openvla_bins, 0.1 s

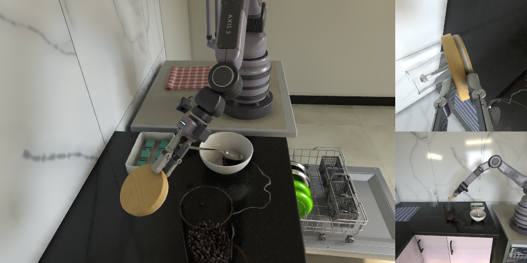R -63 67 568, -59 81 4, 56 37 74, 15. Camera 1494, -6 -80 -60

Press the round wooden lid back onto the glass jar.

142 123 118 124 116 122 5
